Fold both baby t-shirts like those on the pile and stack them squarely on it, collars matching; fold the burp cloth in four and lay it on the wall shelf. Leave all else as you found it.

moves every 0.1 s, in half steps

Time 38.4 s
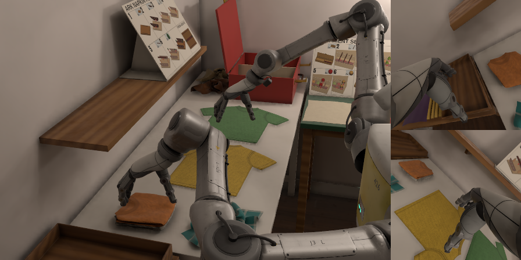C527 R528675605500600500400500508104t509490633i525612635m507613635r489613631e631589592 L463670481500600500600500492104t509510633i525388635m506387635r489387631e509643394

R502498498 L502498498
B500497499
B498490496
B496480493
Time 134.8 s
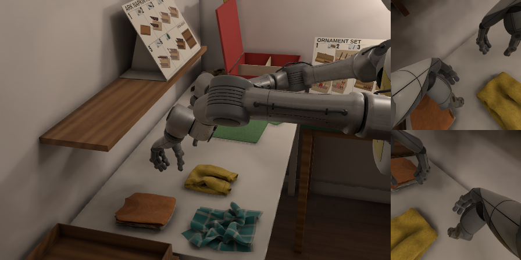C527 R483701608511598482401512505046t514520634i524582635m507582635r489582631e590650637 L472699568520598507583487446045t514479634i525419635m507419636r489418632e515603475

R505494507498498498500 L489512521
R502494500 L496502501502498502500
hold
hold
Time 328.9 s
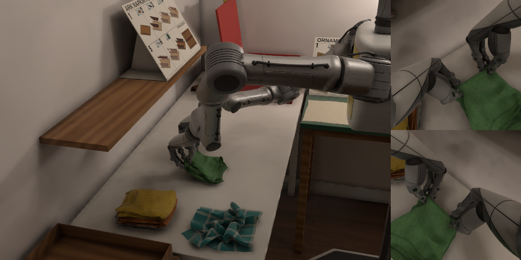C527 R488706612502598482400502501002t516535634i525552635m506555637r489552632e585675670 L483707589509598516592498461001t517462634i526446636m505445637r489448631e515595510

R533446493502512512500t506544478 L526446488504504515500t505459480e507506434
R531446492502510514500t506544478 L528444488504502515500t505459479e509506437
R532446490502508516500t506544478 L528444488506502515500t505459479e511500449
R532446490501508518500t506544478 L528444490508502517500t505459479e512492459
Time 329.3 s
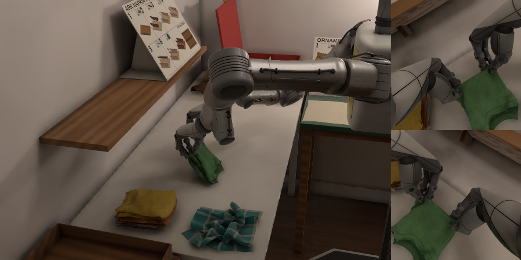C527 R494695611489598484401490508002t516535634i525552635m507555637r489552632e588678671 L487695586499598519591509459000t517462634i526446636m505444637r489448631e517595497

R532444490501508518500t506544478 L528444490510500518500t505459479
R532446490503508519500t506544478 L528446490510500518500t505460479
R530446490503506521500t506543478i493476487 L526446490509500520500t505460479
R524442489503504525500t506543478 L522444489511500522500t505460479e511494467
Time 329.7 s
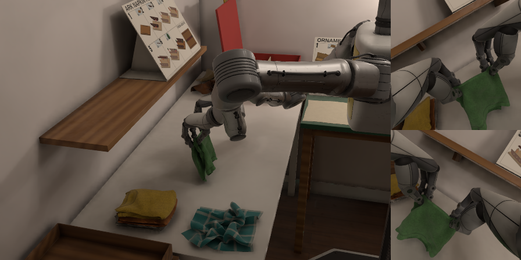C527 R499684609474596486404476513002t516536634i525553635m507555637r489552632e591681671 L492684584485595526588525460000t517461634i526446636m505444638r489448631e520593489

R516442490504504527500t506543478 L514442490513500524500t505460479
R510444489504504529500t506543478 L508444489512500526500t505460479
R504450486506502531500t506543478 L502448484512498528500t505460479
R500452484506500531500t506543478 L501454482512498528500t505460479
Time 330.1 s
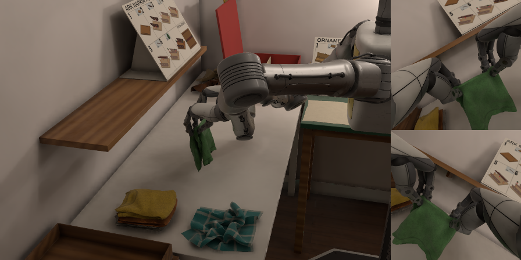C527 R500672606454588490412455514002t516536634i525553635m507555637r489552632e592682670 L492672582467588533582544464000t517461634i527445636m505444638r489448631e523593481

R500460484504500527500t506543478e499502496 L500462484512498526500t505460479e507512477
R500470486503500521500t506543478e499500496 L500472486509498520500t505460479
R501484492502500512500t506543478e498500498 L501484492506500513500t505460479
R502492498501500506500t506543478 Lt505460479
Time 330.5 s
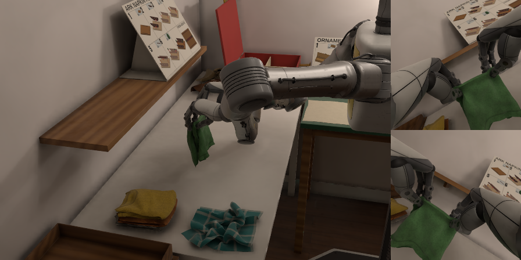C527 R499667604443582492418445513002t516537634i525553635m507556637r489552632e592682669 L491667579456582538576556467000t517461634i527445636m505444638r489448631e524595477

Rt506543478 Lt505460479
Rt506543478 Lt505460479
Rt506543478 L504498503t505460479
Rt506543478 Lt505460479
Rt506543478 Lt505460479
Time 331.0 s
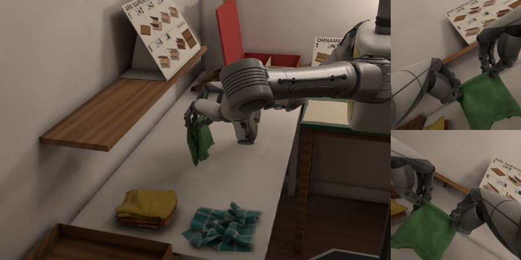C527 R499667604443582492418444513002t516537634i525553635m507556637r489552632e592682669 L491667579456582538576556467000t517461634i527445636m505444638r489448631e524595477

Rt506542478 L504498503t505460479
Rt506542478 Lt505460479
Rt506542478 Lt505460479
Rt506542479 Lt505460479
Rt506542479 Lt505460479
Rt506542479 Lt505460479
Rt506542478 Lt505460479
Rt506542478 Lt505460479 B500504500
Rt506542479 Lt505460479 B498513500
